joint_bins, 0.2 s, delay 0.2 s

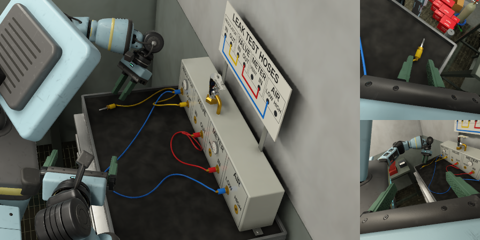R joints 84 36 9 144 -69 89 30, 269 -153 343, 28 91 -29, 95 -31 -5, 110. L joints 118 53 -106 68 -56 113 -138, 454 397 44, -59 -28 -76, -42 91 -1, 31. Torso joints 449. Camera 203 -826 1072, 27 69 -67, 95 -29 9

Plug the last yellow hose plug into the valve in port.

128 128 128 128 128 128 128 255 126 130 128 139 125 125 127 71 128
